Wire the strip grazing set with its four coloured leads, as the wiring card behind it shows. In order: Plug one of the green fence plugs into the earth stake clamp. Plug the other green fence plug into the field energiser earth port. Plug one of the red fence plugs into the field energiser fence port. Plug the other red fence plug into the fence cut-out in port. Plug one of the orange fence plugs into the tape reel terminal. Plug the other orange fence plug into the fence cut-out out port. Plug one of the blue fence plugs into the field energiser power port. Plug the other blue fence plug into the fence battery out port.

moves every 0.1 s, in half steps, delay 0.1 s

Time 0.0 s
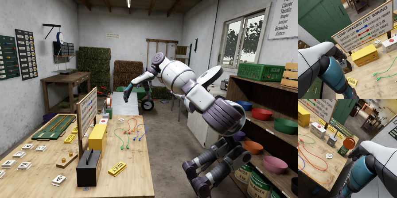C515 R495577655500600500403500477119t521486652i530630654m506630655e580598721 L488562488500600500598500522119t521514652i530370654m506370654e576554408

hold
R500496500 L500496500
R502490501e500492500 L502490501e489508502
R502480501e502482501 L502480501e482510504
R500472500e504472501 L502472501e481502506
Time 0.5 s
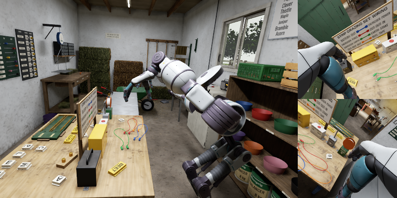C515 R495575655499600500403500477119t521486652i530630654m506630655e580598721 L488560488500600500598500522119t521514652i530370654m506370654e575554408

R500464500e506460502 L500464500e485492505
R502454501e508452503 L500456500e487484508
R503448499e508444503 L502448501e483482511
R500450500499500502500e508446503 L502450501e486478510
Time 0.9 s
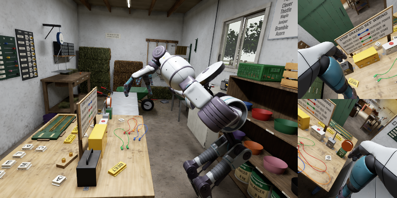C515 R495567655500600500403500477119t521486652i530630654m506630655e581589721 L488552489500600500598500522119t521514652i530370654m506370654e572553409

R498454499e508450503 L500454500499500502500e491474507
R500456500e508450503 L500456500e495470507
R500458500e506452502 L500458500e495472507
R500462500e506456502 L500460500e493474508
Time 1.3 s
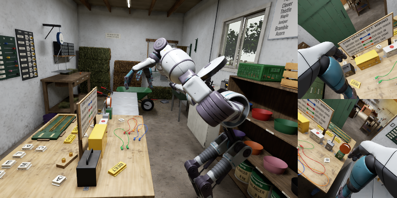C515 R495557655499600500403499478119t521486652i530630654m506630655e583578722 L488542489499600500598501522119t521514652i530370654m506370654e570547411

R500462500e506458502 L500462500e495472507
R500462500e506458502 L500462500e495472507
R500462500e506458502 L500462500e495472507
R500460500e506454502 L500460500e495468507
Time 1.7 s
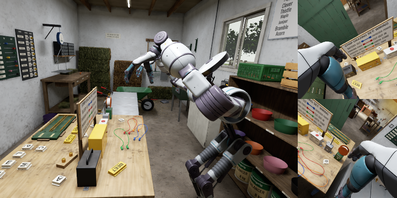C515 R495548655499600500403499477119t521486652i530630654m506630655e585566722 L488532489499600500598501522119t521514652i530370654m506370654e568540413

R502456501e508450503 L500456500e498464506
R502452501e508446501 L500452500e497462508
R500454500e508448501 L502454501e500464506
R500456500e508452501 L502458501e500466506
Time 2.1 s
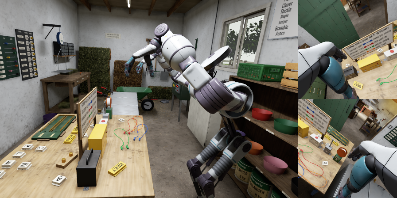C515 R495538655499600500403499478119t521486652i530630654m506630655e586555723 L488523489499600500598501522119t521514652i530370654m506370654e568533414

R500456500e510448501 L500456500e500464506
R500452500e512444502 L500452500e502460507
R502450501499500502500e514440503 L502448501e502458507
R503454499e512446502 L502454501e502462507
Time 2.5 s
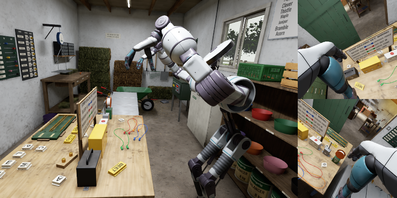C515 R495529655499600500403499478119t521486652i530630654m506630655e589543723 L489513489499600500598501522119t521514652i530370654m506370654e568525416

R502456501e514446503 L502458501e504464506
R500460500e514442503 L501458498499500502500e506462506
R500452500e520432503 L501454498e507460509
R501452498e524424504 L502450501e507456511
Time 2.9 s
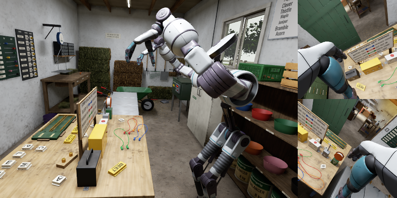C515 R496520655498600500403498477119t521486652i530630654m506630655e591534723 L489505489498600499598502522119t521514652i530370654m506370654e569519417

R502456501e526428505 L502456501e509460512
R502458501e528424504 L500460500e509464512
R498460499e533418503 L498462499e510466514
R498470499e535412502 L496472501e512472515
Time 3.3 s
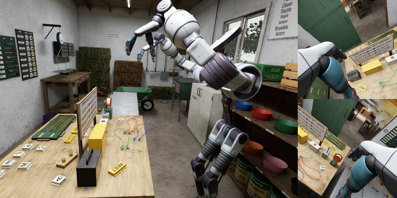C515 R496511655498600500403498478119t521486652i530630654m506630655e597517724 L489495489498600500598502522119t521514652i530370654m506370654e571510419

R496480501500500500500e534420501 L494482498501500498500e514478514
R496492501501500498500e523442500 L494496498e506494513
R494504498e509472499 L494508498e495512509
L494510500e490514505
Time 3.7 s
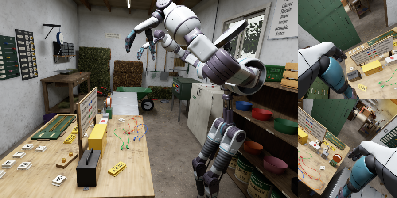C515 R495508655500600501403500477119t521486652i530630654m506630655e604499724 L488492489499600500598501521119t521514652i530370654m506370654e573506422

L496498501500500500500
hold
hold
hold
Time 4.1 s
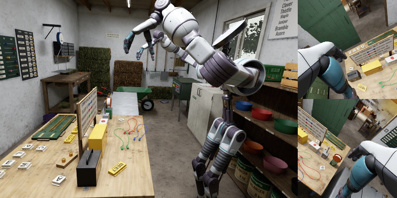C515 R494508655500600500403500477119t521486652i530630654m506630655e604499724 L487493488500600500598500522119t521514652i530370654m506370654e572508422

R502498501 L504498499
hold
R497504501
R499504502500502500500e503494499
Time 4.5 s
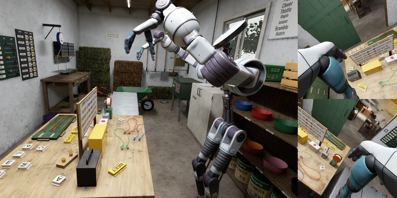C515 R495508655500600500403500478119t521486652i530630654m506630655e604500724 L488493488500600500598500522119t521514652i530370654m506370654e572508422

R501508503e506494500
R503508503502504501500e508494501
R503514503e506502502
R501514503500504500500e506504502
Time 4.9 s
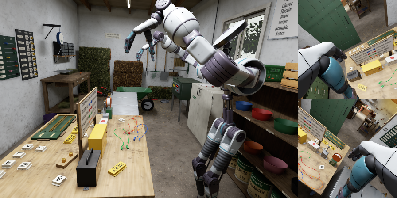C515 R495511655500600501402500480119t521486652i530630654m506630655e605499725 L488493488500600500598500522119t521514652i530370654m506370654e572508422

R499518504500504500500e508504503
R501522504500506500500e509504503
R502522505500506500500e510500501
R502522505500506500500e513504505
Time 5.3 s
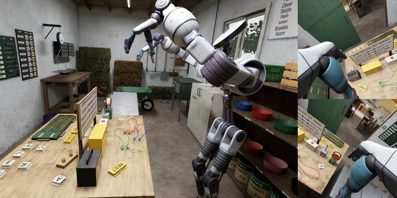C515 R495515656500600501401500483119t521486652i530630654m506630655e606500725 L487493488500600500598500522119t521514652i530370654m506370654e572508422

R502528505502506501500e509506503
R502526505502506501500e511506504
R502532505500506500500e513508505
R502534505500506500500e513510505
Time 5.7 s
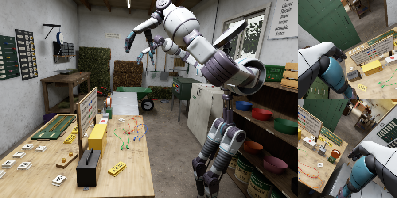C515 R495520657500600502401500487119t521486652i530630654m506630655e609501726 L488493488500600500598500522119t521514652i530370654m506370654e572508422

R505534504499506502500e516506503
R507536505500506500500e515510505
R507536505498506499500e513512505
R506540502498506499500e509512503
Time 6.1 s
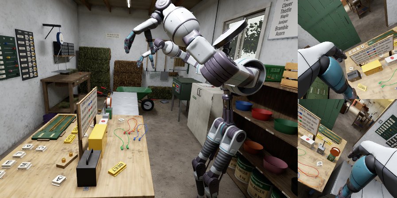C515 R496528658500600501400500492119t521486652i530630654m506630655e612503727 L488493488499600500598500522119t521514652i530370654m506370654e572508422

R506542500497508501500e513516505
R508542501497506501500e517518506
R509542499498506499500e511514504
R510542497498506499500e511514504
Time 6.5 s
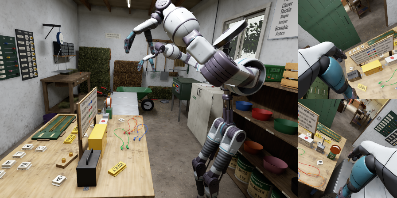C515 R498537658499600499400499496119t521486652i530630654m506630655e614506728 L488493488500600500598500522119t521514652i530370654m506370654e572508422

R511544493498504499500e509516503
R511542493496504501500e513520505
R511540493496504501500e511522504
R512540491496504501500e511520504
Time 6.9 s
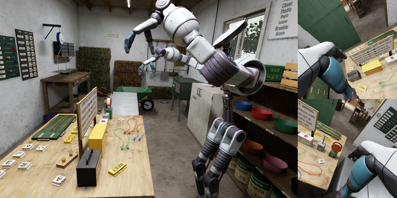C515 R500547657499600496400499501119t521486652i530630654m506630655e618510729 L488493488499600500598501522119t521514652i530370654m506370654e572508422

R511542487496504501500e508518503
R511540487496504501500e511518504
R512538485496502501500e509520503
R512536485494502500500e509520503
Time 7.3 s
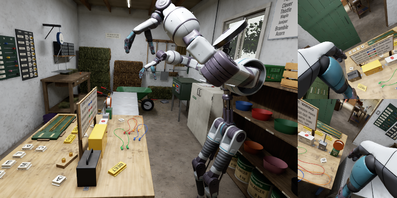C515 R502556654499600493400499503119t521486652i530630654m506630655e619514729 L488493488500600500598500522119t521514652i530370654m506370654e572508422

R512536483e506518502
R512534483496502499500e502514501
R513534481494500498500e504518501
R510526482494502500500e508518503
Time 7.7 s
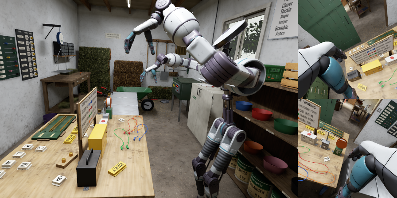C515 R505562651499599489400500504119t521486652i530630654m506630655e620517729 L488493488500600500598500522119t521514652i530370654m506370654e572508422

R512528483494500500500e508520503
R512526483496500501500e506518502
R510520482496500501500e504514501
R510522482496500499500e500510500
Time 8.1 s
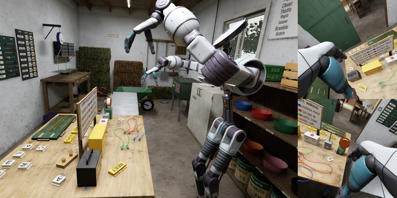C515 R507567647499599485400499504119t521486652i530630654m506630655e621521730 L488493489499600500598501522119t521514652i530370654m506370654e572507422

R508518484496500501500e501508498
R505516485496500501500e504510501
R506512489e504512501
R507510492498500499500
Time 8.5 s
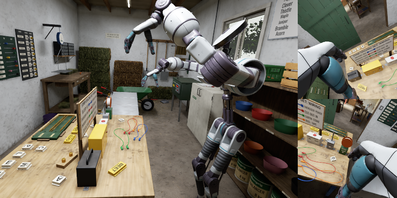C515 R508571643499598482400499504119t521486652i530630654m506630655e621523730 L487493488499600500598501522119t521514652i530370654m506370654e572508422

R505508491498500499500
R503506492498500499500
R502506494
hold
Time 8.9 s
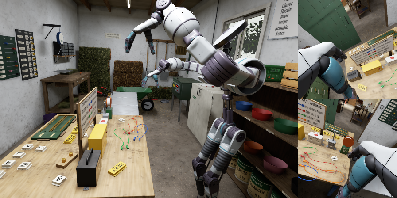C515 R510573642499598481400500504119t521486652i530630654m506630655e621524730 L488493488500600500598500522119t521514652i530370654m506370654e572508422

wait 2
Rm500499500
Ri498500500m500485501
Ri495500500m500447484
Ri493500499m502430455
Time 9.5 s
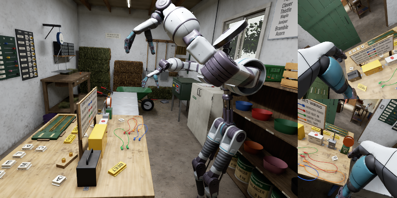C515 R510573642499598481400500504119t521486652i530630654m506627655e621524730 L488493488500600500598500522119t521514652i530370654m506370654e572508422

Ri494500499m503445446
Rm502477460
hold
Rm500498492
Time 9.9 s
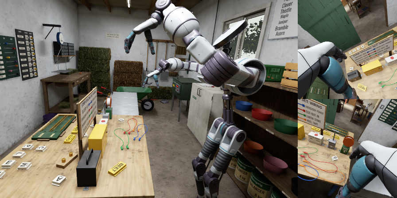C515 R510573642499598481400500504086t521486652i522629653m508555600e621524730 L488493488500600500598500522119t521514652i530370654m506370654e572508422

Rm500500494
hold
hold
hold
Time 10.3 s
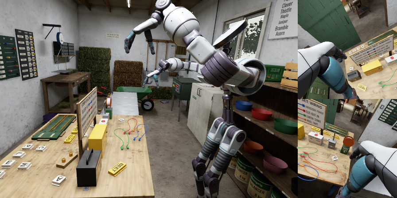C515 R510573642499598481400500504086t521486652i522629653m508555593e621524730 L488493488500600500598500522119t521514652i530370654m506370654e572508422

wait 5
R499502497i500498501
R491510478500498500500t500504501i499489502
R482520455498494499500t500507502i500486502
R471532431498490499500t500510501i500485501
R465540413500486500500t500511501i500489500
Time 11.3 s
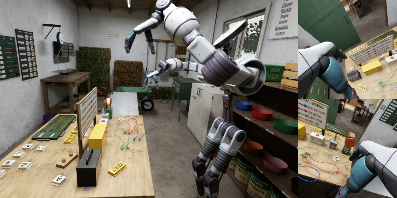C515 R508575637500598481400500503077t522490653i521619655m508555593e616523729 L488493489499600500598501522119t521514652i530370654m506370654e572508422

R462546404500484500500t500511500i500489500
R461546401497482501500t500510500i500489495
R462546402497480501500t500509500i501489489
R462544402497478501500t500509499i502490484e394506457
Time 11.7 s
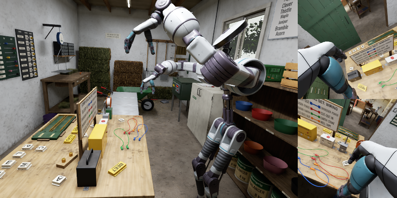C515 R499585616503598480401501489053t522505654i522601652m508555593e589525722 L487493488500600500598500522119t521514652i530370654m506370654e572508422

R462544402497478501500t500509494i503492485
R461544401496476501500t501510489i502492491
R461546401496474501500t502509484i502491496
R461546401497474501500t502510485i501494500
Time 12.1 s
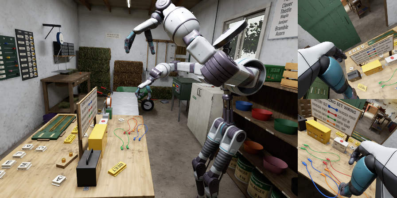C515 R493593598506598480403501475037t522516649i525591636m508555593e573526715 L488493489499600500598501522119t521514652i530370654m506370654e572508422

R461546401497474501500t501510490i501495500e411514435
R461544401496474499500t500510495i500495500e413512429
R460544403496474499500t500508499i500496500e418514427
R462546402498474499500t500506500e421520423
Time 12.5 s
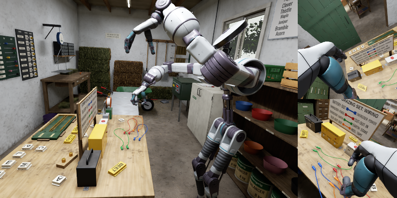C515 R484603577510597480410501457021t524528634i526583635m508555593e554529701 L488493489499600500598501522119t521514652i530370654m506370654e572508422

R461546401497474501500t500502500e427522419
R461544401496474501500t500502500e431522414
R460544403496474501500t500502500e436522410
R460546403498474499500t501502499i501496499m500500499e438526404
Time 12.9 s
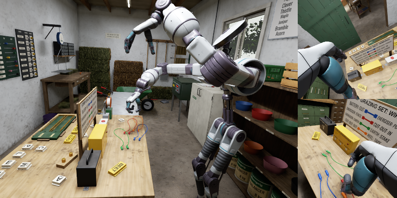C515 R476612557515597481420501440014t524534633i526581635m508555593e538533683 L488493488499600500598501522119t521514652i530370654m506370654e572508422

R461544401498476499500t500500499i500499500m501500500e443530402
R461546401498476499500t500502499i500498499e449534399
R461546401497478501500t500501500i500502500e456540396
R461544401497480501500e463544394
